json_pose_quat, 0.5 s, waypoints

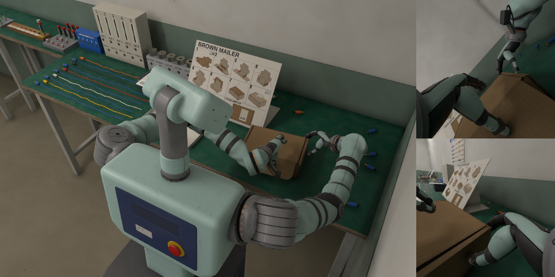R 628 -171 62, -21 61 -76, 88 46 12, 60, tips 13 3 105, 18 77 105, 3 75 105. L 518 -94 92, 51 -3 -86, -86 5 -51, 81, tips 18 12 103, 18 -89 104, 3 -90 105. Base. Camera -354 -361 1037, 60 40 -70, 51 -86 -5
{"right": {"position": [0.628, -0.171, 0.062], "rotation": [0.262, -0.468, -0.813, -0.227], "gripper": 0.060, "thumb": [0.013, 0.003, 0.105], "index": [0.018, 0.077, 0.105], "middle": [0.003, 0.075, 0.105]}, "left": {"position": [0.518, -0.094, 0.092], "rotation": [0.181, -0.661, 0.702, -0.193], "gripper": 0.081, "thumb": [0.018, 0.012, 0.103], "index": [0.018, -0.089, 0.104], "middle": [0.003, -0.090, 0.105]}, "base": [0.000, 0.000, 0.000]}

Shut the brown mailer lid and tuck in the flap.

{"right": {"position": [0.628, -0.170, 0.061], "rotation": [0.262, -0.467, -0.814, -0.227], "gripper": 0.059, "thumb": [0.013, 0.002, 0.105], "index": [0.018, 0.072, 0.106], "middle": [0.003, 0.077, 0.105]}, "left": {"position": [0.511, -0.095, 0.098], "rotation": [0.180, -0.663, 0.702, -0.189], "gripper": 0.078, "thumb": [0.013, 0.002, 0.105], "middle": [0.003, -0.089, 0.105]}}
